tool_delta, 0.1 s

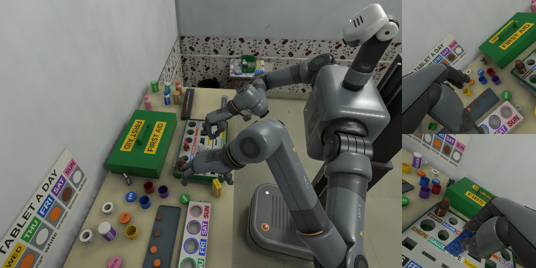R 34 687 638, -14 98 -16, -99 -14 6, 0, tips 17 39 123, 24 52 125, 6 53 124, -14 43 56. L 10 536 342, 0 100 0, 97 0 -25, 96, tips 17 13 122, 29 -106 123, 6 -107 125, -18 -107 121. Base. Camera 833, -2 73 69, 100 2 0

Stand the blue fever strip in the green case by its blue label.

R527491512501501500500t502509497i499493497m500498499r500500500 L500500500
